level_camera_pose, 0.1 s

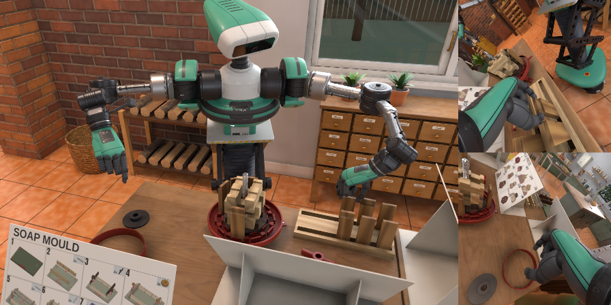R -319 545 806, 0 100 -1, 53 -1 -85, 28, tips 15 17 124, 15 77 125, 6 43 74, -10 40 66, -21 39 60. L 365 670 842, -1 100 -1, 94 0 -33, 21, tips 15 -22 124, 16 -72 125, 6 -43 71, -10 -40 64, -21 -40 58. Base. Camera 1598, -1 51 86, 100 2 0
R420636452500600499553499415028t500500500i500500500m500500500r500500500l500500500 L591667461499600499594500467021t500500500i500500500m500500500r500500500l500500500 B500500500

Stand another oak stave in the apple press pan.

Rl501500500 L591667461499600499594500467006t501484496i502516496m500500497r500500497l501500498
